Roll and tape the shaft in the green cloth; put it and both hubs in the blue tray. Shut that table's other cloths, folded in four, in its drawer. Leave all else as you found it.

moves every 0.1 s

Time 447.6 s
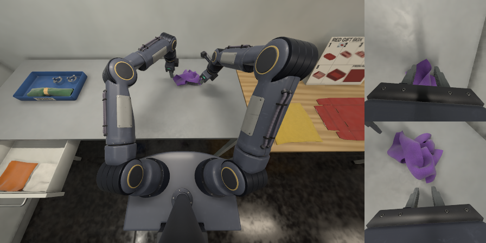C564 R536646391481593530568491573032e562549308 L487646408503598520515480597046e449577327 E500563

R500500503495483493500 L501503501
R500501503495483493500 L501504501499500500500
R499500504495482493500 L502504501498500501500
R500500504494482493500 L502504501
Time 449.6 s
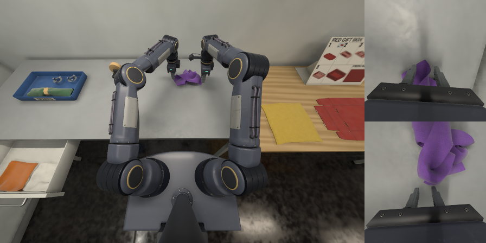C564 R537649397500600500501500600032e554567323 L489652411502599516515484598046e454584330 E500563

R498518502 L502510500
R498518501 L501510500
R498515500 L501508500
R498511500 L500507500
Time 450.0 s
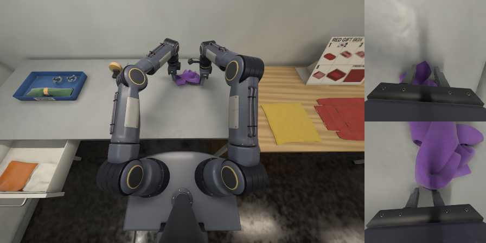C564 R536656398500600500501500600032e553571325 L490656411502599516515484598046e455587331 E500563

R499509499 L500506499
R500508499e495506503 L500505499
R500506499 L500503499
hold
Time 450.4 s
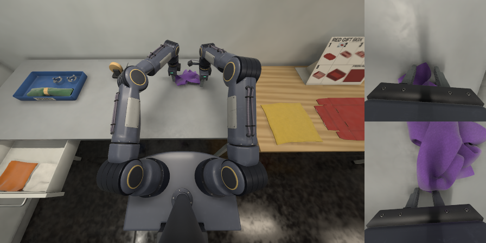C564 R536659398500600500501500600032e552572326 L490658411502599516515484598046e456588332 E500563

L500501499
hold
hold
R500502498499500500497 L500501499500500500497
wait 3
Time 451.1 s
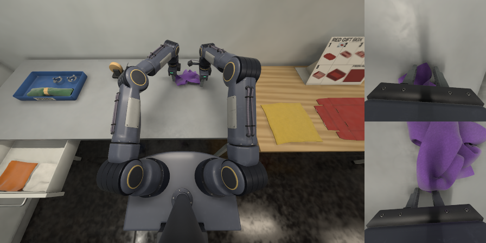C564 R536659398500600500501500600029e552572326 L490658411502599515515484598043e456588332 E500563

L500501499500500500497
R500502498499500500497
L500501499501500500497
R500502498499500500497
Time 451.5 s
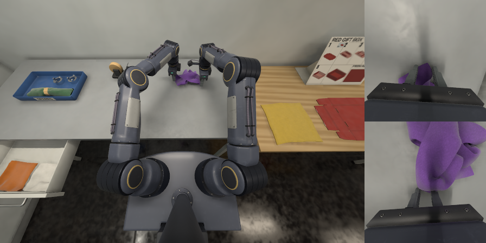C564 R536659398500600500501500600023e552572326 L490658411502599516515484598037e456588332 E500563

L500500499500500500497
R500502498500500500497
L500500499500501500497
R500502497499500500497
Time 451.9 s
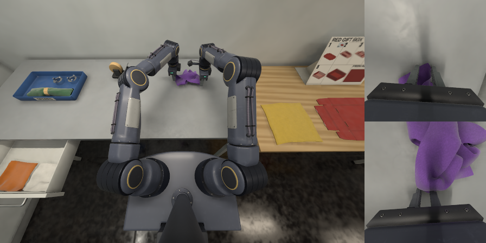C564 R536659398500600501501499600018e552572326 L490658411503599515515485598031e456588332 E500563

L500500499501500500497
R500502498499500500497
L499500499500500500497
R500502498499500500497
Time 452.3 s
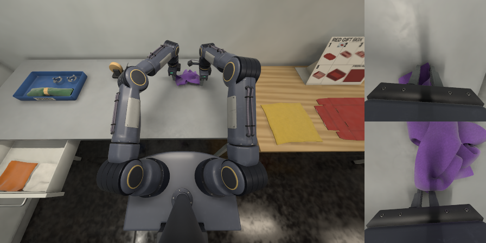C564 R536659398500600501501499600012e552572326 L490658411503599515515484598025e456588332 E500563

L500500499500500500497
R500502497499500500497
L500499499501500500497
R500502498500500500497
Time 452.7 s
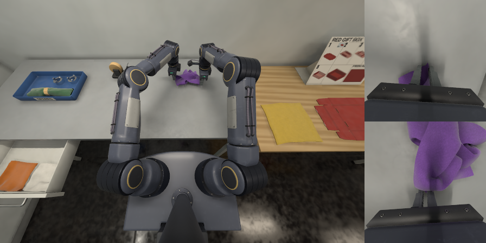C564 R536659398500600500501500600003e552572326 L490658411503599516515484598019e456588332 E500563

L500499499500500500497
R500502498499500500497
L500499499500500500497
hold
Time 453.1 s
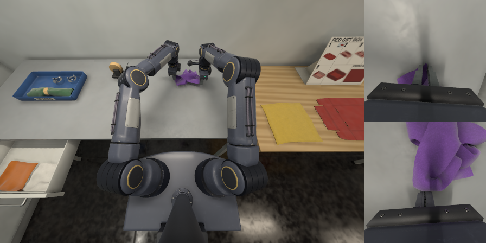C564 R536659398500600500501500600002e552572326 L490658411503599515515484598013e456588332 E500563

R500502497500500500508 L500499499500500500497
hold
L500500499500500500497
hold
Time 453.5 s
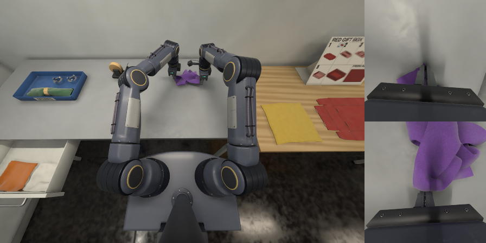C564 R536659398500600501501499600002e552572326 L490658411503599515515484598005e456589332 E500563

L500500498500500500497
L500499498
hold
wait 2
L500500499501500500508
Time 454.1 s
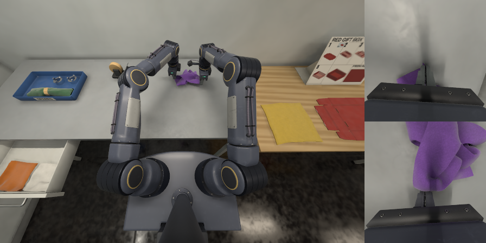C564 R536659398500600501501499600002e552572326 L490658411503599515515484598002e456588332 E500563

hold
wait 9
L500500499
hold
hold
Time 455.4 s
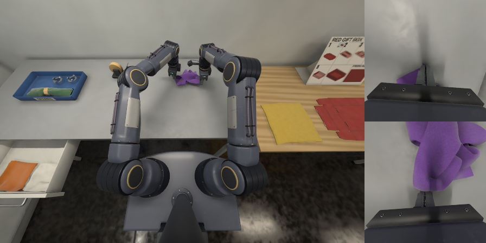C564 R536659398500600501501499600002e552572326 L490658411503599516515484598002e455588332 E500563

hold
hold
L499501499
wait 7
L500501499
hold
hold
R500502498499500500490 L500501499500500500490
hold
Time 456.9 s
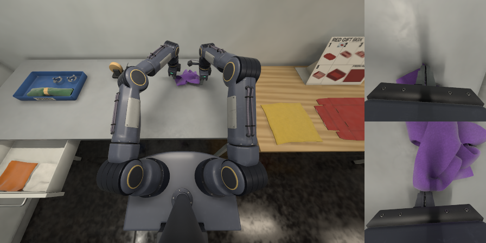C564 R536659398500600500501500600002e552572326 L490659412503599516515484598002e456588332 E500563

hold
hold
hold
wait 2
R500499498500500500500 L499497497
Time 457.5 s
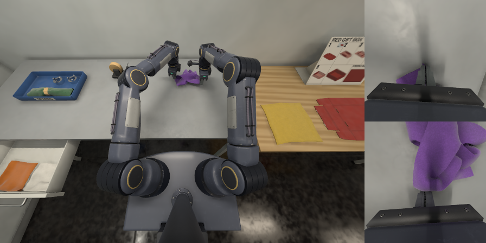C564 R536659398500600500501500600002e552572326 L490659412503599516515484598002e456588332 E500563

R501494498501499500500 L498492496500499500500
R501486498502499500500 L497485494
R501479498504499500500 L496480492501498500500
R501477497504499500500 L496477491501498500500
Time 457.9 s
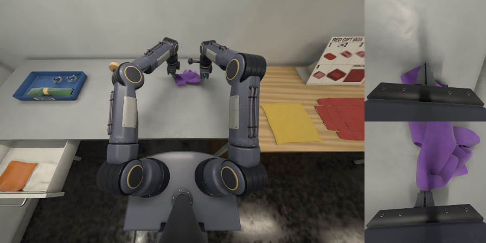C564 R536653397500600504500496600002e553568323 L488652409502599517513483598002e453583330 E500563

R501478497503499500500 L495478490501498500500e490485495
R501478497503500500500 L495478489501498500500e488484493
R501476496505500500500 L494477488502497500500e487481491
R502473495506499500500 L494474485502496500500
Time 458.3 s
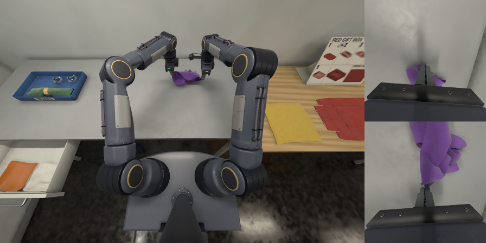C564 R537644396500600510499490600002e554561319 L486643405502598519510481598002e448575326 E500563

R502471495506499500500 L494474484502496500500
R502470495506499500500 L494473484502496500500
R502470495506500500500 L493473483502496500500
R502470494506500500500 L493473483503496500500
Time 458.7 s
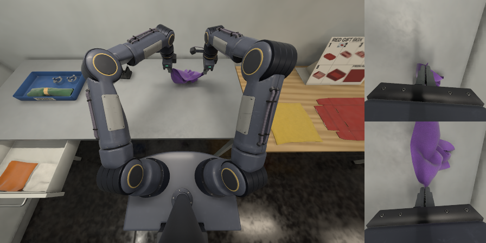C564 R537632395500598519499481598002e556552312 L484632398500597522504478597002e443564320 E500563

R501470494506499500500 L494474484503496499500
R501469492506499500500 L494472484502496499500
R501469491505500500500 L494471484502496500500
R500469490503500500500 L494470484
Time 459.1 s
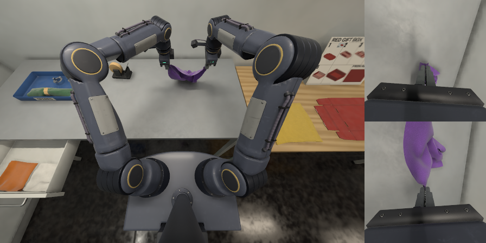C564 R538619392499597526498474597002e559545303 L481621392499597526498474597002e439556313 E500563

R500468488502500500500 L493469484502499500500
R498468487502500500500 L493468485
R498467486 L493467485502500500500
R498468485501500500500 L494467485
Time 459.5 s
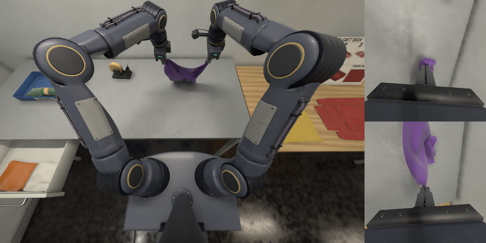C564 R537606387499596528498472596002e560540296 L478608386500596529498471596002e436549305 E500563

R498468486502500500500 L494467485502500500500
R498468486 L494466485
R498469487501500500500 L494467486501500500500
R499471489502500500500 L495469488502500500500
